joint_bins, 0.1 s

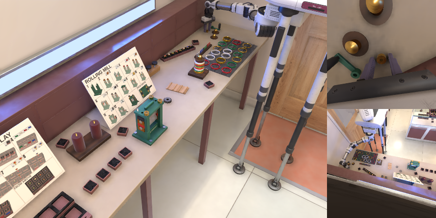R joints 60 83 -93 54 -94 83 -164, 800 -361 18, 0 0 -100, 36 93 0, 35. Torso joints 634. Base. Camera -194 1674 1110, 43 -61 -66, -82 -58 0

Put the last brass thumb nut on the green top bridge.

128 128 128 128 128 128 128 0 128 128 128 128
